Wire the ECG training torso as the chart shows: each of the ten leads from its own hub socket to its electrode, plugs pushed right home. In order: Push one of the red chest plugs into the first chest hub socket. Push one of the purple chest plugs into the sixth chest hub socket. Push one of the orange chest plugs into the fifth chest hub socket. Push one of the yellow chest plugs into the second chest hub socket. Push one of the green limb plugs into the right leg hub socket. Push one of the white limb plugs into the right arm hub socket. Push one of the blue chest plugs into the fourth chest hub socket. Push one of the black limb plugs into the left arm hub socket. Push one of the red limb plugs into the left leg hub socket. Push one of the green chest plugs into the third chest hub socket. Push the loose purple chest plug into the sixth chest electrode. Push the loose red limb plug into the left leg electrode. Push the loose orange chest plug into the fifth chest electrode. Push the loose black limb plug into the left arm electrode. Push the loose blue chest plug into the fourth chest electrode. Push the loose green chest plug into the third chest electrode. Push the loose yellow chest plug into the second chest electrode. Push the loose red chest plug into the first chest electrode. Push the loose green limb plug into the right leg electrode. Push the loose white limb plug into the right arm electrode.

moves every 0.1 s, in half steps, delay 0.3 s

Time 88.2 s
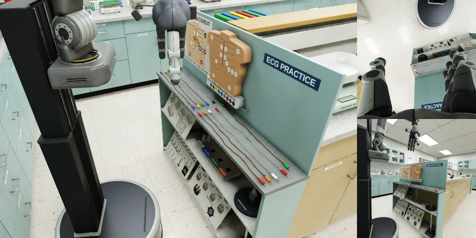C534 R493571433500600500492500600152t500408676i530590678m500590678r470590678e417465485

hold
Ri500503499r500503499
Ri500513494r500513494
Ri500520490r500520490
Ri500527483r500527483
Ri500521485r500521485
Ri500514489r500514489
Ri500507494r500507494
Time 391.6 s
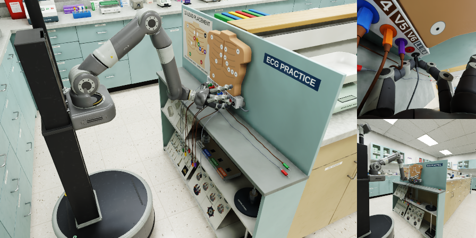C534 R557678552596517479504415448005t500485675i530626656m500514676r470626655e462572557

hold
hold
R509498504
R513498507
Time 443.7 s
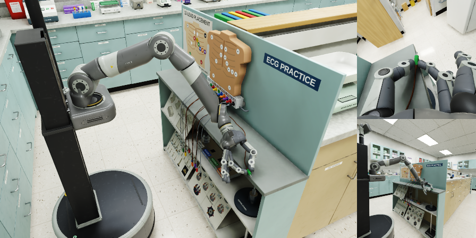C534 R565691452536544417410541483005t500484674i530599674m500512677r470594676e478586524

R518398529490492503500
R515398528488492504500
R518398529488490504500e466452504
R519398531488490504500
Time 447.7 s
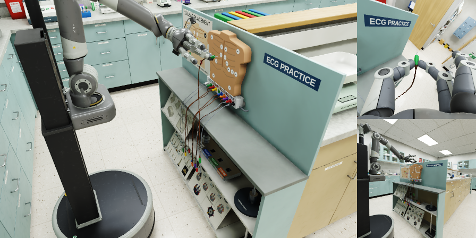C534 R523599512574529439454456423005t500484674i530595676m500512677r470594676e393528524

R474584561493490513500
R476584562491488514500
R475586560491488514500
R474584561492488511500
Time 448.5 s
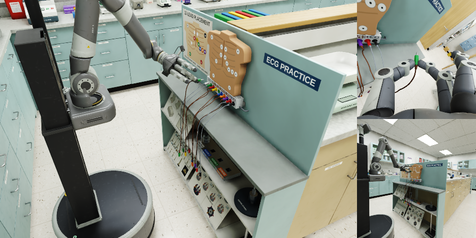C534 R511638540578535448477439424005t500484674i530594676m500512677r470594676e415533536

R486578559485478510500
R496568552483472507500
R501556545483468502500
R507548539483466502500
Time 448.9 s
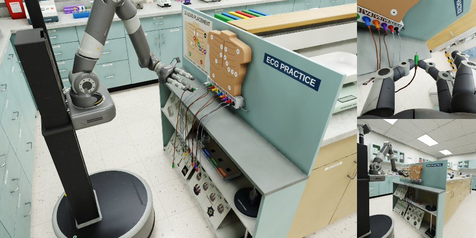C534 R507656554581536455492430429005t500484674i530594676m500512677r470594676e430542548

R513544538480468501500
R519542540480468501500
R532538544485470501500
R548532545487474500500e543534504
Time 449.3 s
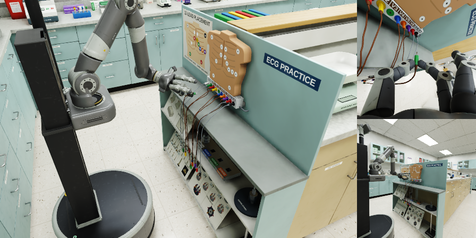C534 R509668564590532470509420440005t500484674i530594676m500512677r470594676e440551557

R561524543489480501500e541530496
R567516542494486501500e531524495
R569510536497492499500e526520493
R567506533498494501500
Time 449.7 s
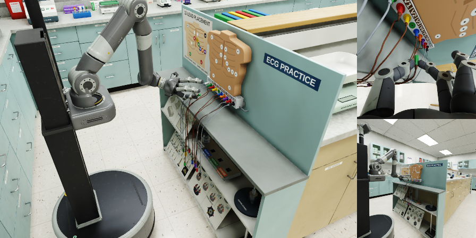C534 R519675574594530484520414452005t500484674i530594676m500512677r470594676e449559560

R561502526
R550498519t500526487m500460475
R533496512
R514496506
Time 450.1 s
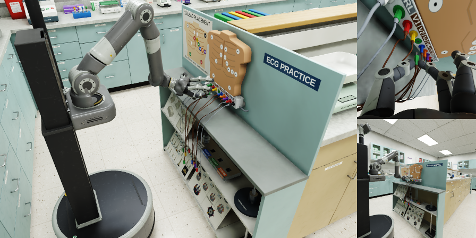C534 R533677582594530488522413455005t500484674i530594676m500512677r470594676e454564559

hold
hold
hold
hold
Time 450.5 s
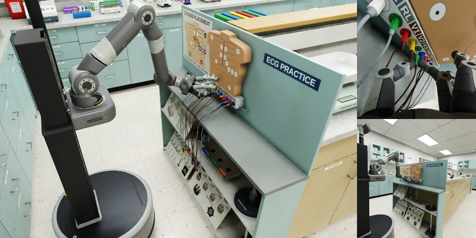C534 R537677584594531488522413455005t500484674i530594676m500512677r470594676e455564559

hold
R502500499i500514493r500514493
Ri500517491r500517491
Ri500516490r500517490
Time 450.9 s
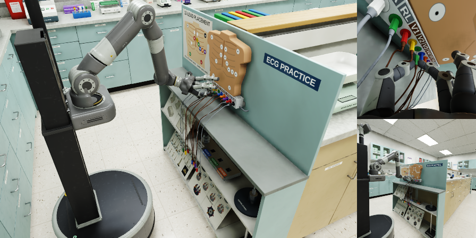C534 R537677584594531488522414455005t500484674i530594676m500512677r470594676e455564559

Ri500516489r500516489
Ri500515488r500515488
Ri500512490r500512490
hold
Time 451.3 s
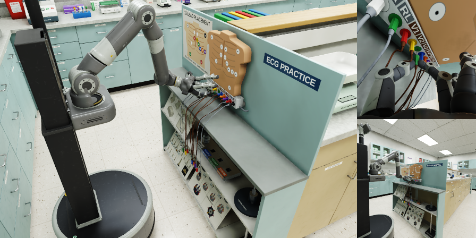C534 R537677584594531488522414455005t500484674i530614665m500512677r470614665e455564559

Ri500506495
hold
hold
hold
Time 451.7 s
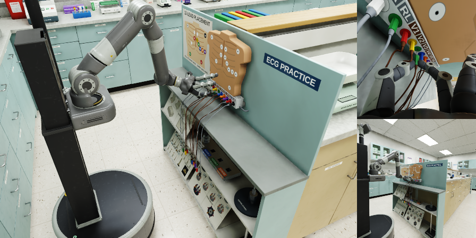C534 R537677584594531488522414455005t500484674i530623658m500512677r470626656e455564559

hold
hold
hold
hold
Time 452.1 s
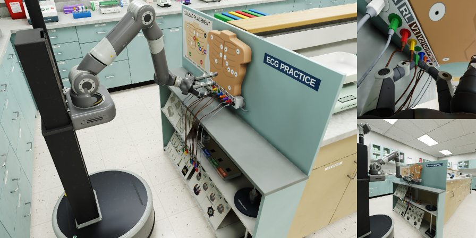C534 R537677584594531488522414455005t500484674i530627655m500512677r470626656e455564559

hold
hold
hold
hold
